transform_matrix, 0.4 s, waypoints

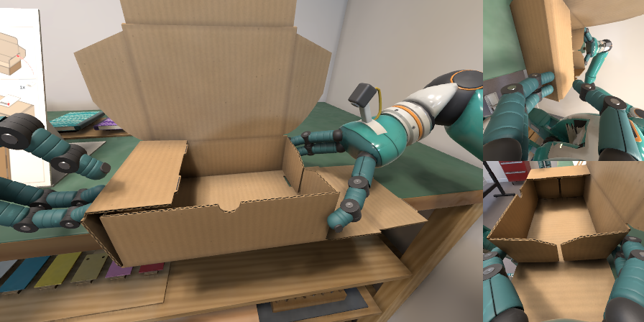R 414 -137 888, 2 89 -46, 100 -2 -1, 126, tips 0 -92 133, 12 83 140, -12 81 142. L 365 108 939, 11 -91 -40, -17 -42 89, 29, tips 0 23 145, 12 -22 147, -12 -24 147. Base. Head -9 30. Camera 197 -15 1050, 85 -14 -50, -16 -99 0
right matrix: 0.014 1.000 0.016 0.414 0.460 -0.020 0.888 -0.137 0.888 -0.005 -0.460 0.888; gripper: 0.126; thumb: 0.000 -0.092 0.133; index: 0.012 0.083 0.140; middle: -0.012 0.081 0.142
left matrix: 0.980 -0.167 0.110 0.365 0.030 -0.418 -0.908 0.108 0.198 0.893 -0.405 0.939; gripper: 0.029; thumb: 0.000 0.023 0.145; index: 0.012 -0.022 0.147; middle: -0.012 -0.024 0.147
base: 0.000 0.000 0.000
head: -0.165 0.522

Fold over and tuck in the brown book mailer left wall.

right matrix: 0.014 1.000 0.017 0.414 0.460 -0.022 0.888 -0.137 0.888 -0.004 -0.460 0.887; thumb: 0.000 -0.094 0.133; index: 0.012 0.085 0.139; middle: -0.012 0.079 0.143
left matrix: 0.964 -0.211 0.160 0.370 -0.015 -0.647 -0.762 0.093 0.265 0.733 -0.627 0.937; gripper: 0.028; index: 0.012 -0.023 0.146; middle: -0.012 -0.023 0.147
head: -0.163 0.521
